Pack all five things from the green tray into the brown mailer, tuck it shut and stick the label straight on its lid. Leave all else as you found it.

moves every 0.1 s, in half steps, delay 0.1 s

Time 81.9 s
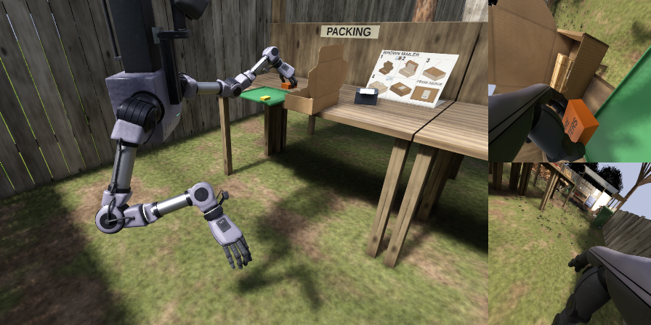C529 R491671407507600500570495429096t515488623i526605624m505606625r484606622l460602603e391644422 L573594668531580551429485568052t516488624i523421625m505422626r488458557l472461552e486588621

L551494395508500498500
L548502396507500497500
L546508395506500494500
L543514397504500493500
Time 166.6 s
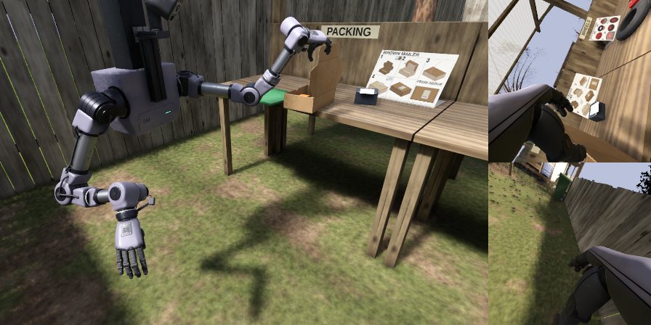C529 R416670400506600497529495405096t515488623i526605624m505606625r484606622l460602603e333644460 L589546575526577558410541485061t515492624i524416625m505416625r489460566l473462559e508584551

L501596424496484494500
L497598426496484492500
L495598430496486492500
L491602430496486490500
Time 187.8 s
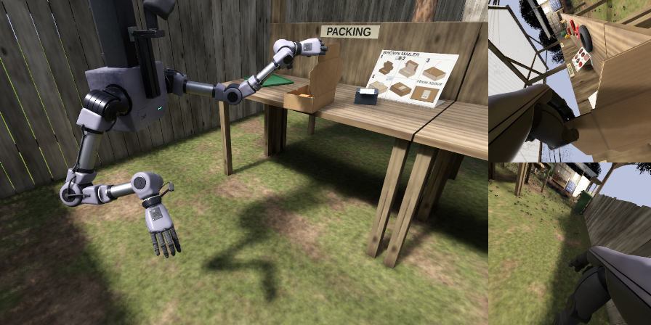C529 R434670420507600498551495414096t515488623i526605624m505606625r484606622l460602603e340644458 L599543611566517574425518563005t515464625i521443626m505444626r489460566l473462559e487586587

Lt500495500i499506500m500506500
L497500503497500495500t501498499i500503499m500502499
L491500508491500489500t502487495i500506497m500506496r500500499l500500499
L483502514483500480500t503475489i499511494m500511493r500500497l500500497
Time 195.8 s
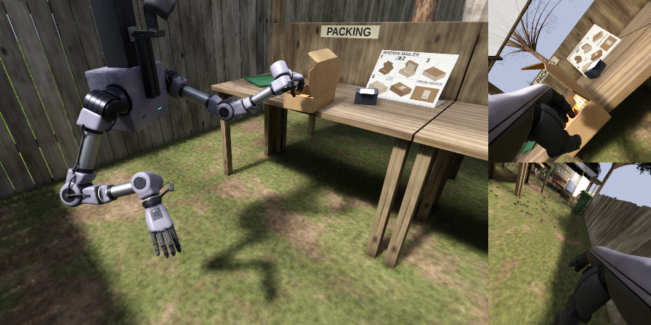C529 R435670420507600498552495415096t515488623i526605624m505606625r484606622l460602603e342644457 L568588596514589544434541437030t515476624i522431625m505431625r489460566l473463559e479601572

B501502534
B500501524
hold
hold
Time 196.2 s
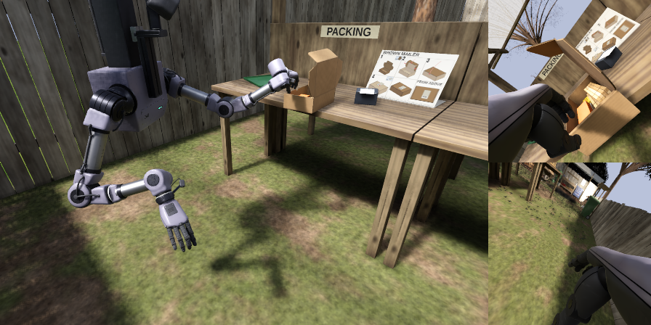C529 R446670427507600499559495419096t515488623i526605624m505606625r484606622l460602603e348644456 L564588613510589545439542432030t515476624i522431625m505431625r489460566l473463559e477601580

hold
hold
hold
hold
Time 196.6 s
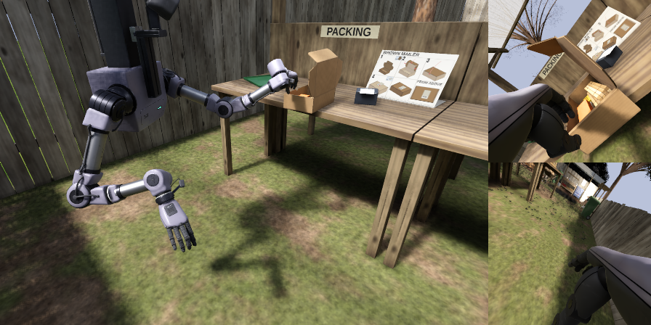C529 R445670426507600499558495419096t515488623i526605624m505606625r484606622l460602603e348644456 L564588612510589545439542432030t515476624i522431625m505431625r489460566l473463559e477601580

hold
hold
hold
hold
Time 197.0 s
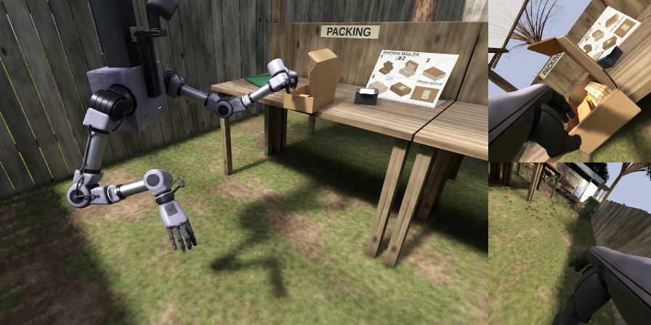C529 R445670426507600499558495419096t515488623i526605624m505606625r484606622l460602603e348644456 L563588612510589545439542432030t515476624i522431625m505431625r489460566l473463559e477601580

L523502502t500502500i500498500m500498500
L546504503
L564504506
L572508507500502500500
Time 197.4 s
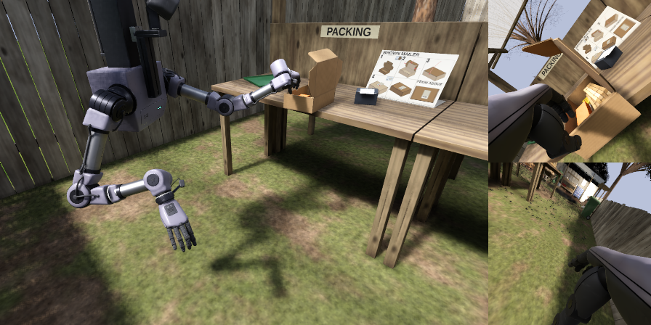C529 R445670426507600499559495419096t515488623i526605624m505606625r484606622l460602603e348644456 L570589612510589545439541432033t515477624i523429625m505429625r489460566l473463559e480593581

L560520506
L543532504
L522544504
L505548504
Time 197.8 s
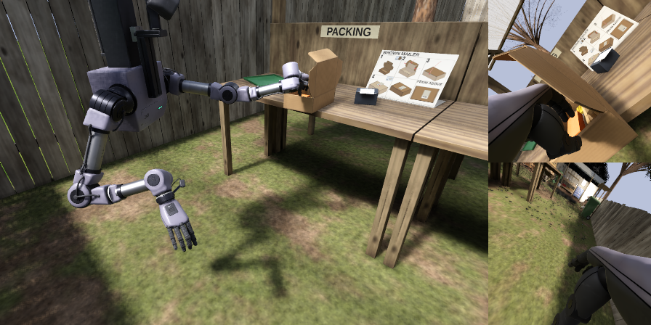C529 R445670426507600499559495419096t515488623i526605624m505606625r484606622l460602603e348644456 L581594613510589545439541433034t515477624i523429625m505429625r489460566l473463559e483582582

L496548505
L495538502
L497522501
L500508500
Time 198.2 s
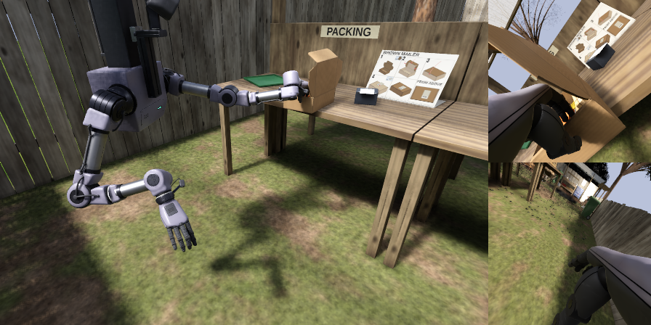C529 R445670426507600499559495419096t515488623i526605624m505606625r484606622l460602603e348644456 L581603614510589545439541433034t515477624i523429625m505429625r489460566l473463559e481589582

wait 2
Lt500499500i500501500m500501500
Lt500495500i500504500m500504500
hold
Lt500496500i500504500m500504500
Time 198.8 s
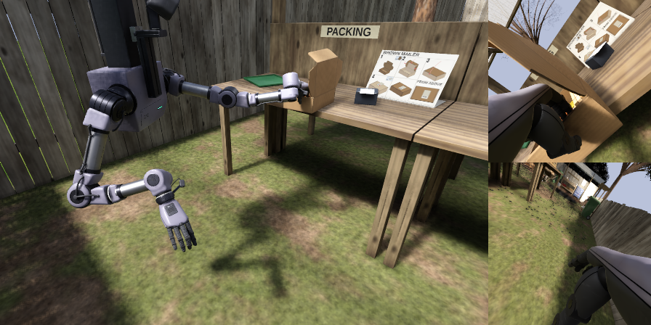C529 R445670426507600499559495419096t515488623i526605624m505606625r484606622l460602603e348644456 L581603614510589545438541433029t515475624i522431625m505431625r489460566l473463559e481589583

Lt500497500i500504500m500504500
Lt500497500i500504500m500504500
Lt500497500i500504500m500504500
Lt500496500i500504500m500504500
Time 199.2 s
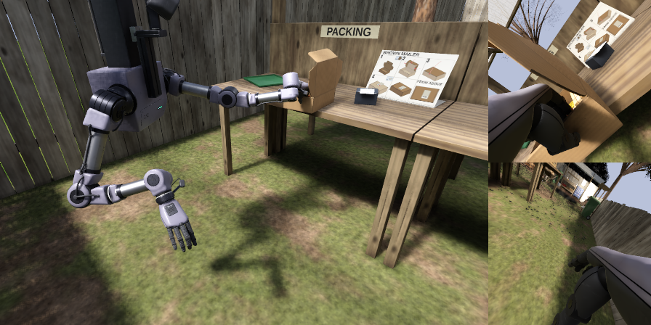C529 R445670426507600499559495419096t515488623i526605624m505606625r484606622l460602603e348644456 L581603614510589545438541433020t515471624i522436625m505436625r489460566l473463559e481589583

Li500504500m500504500
Lt500496500i500504500m500504500
Lt500496500i500504500m500504500
Lt500501500i500505500m500504500
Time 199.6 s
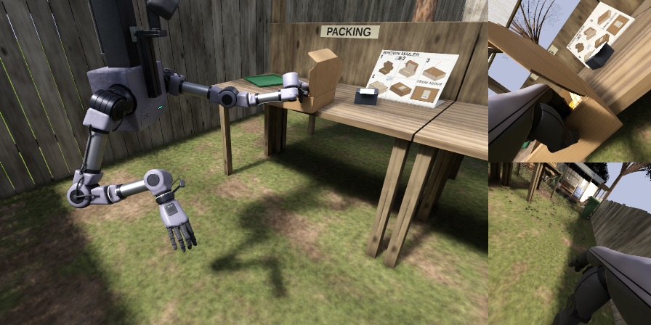C529 R445670426507600499559495419096t515488623i526605624m505606625r484606622l460602603e348644456 L581603614510589545438541433011t515467624i521441625m505441625r489460566l473463559e481589583

Li500505500m500499500
Lt501494498i500502499m500502499
Lt502482495i499507497m500507497r500500498l500500498
Lt503472489i499512494m500513494r500500497
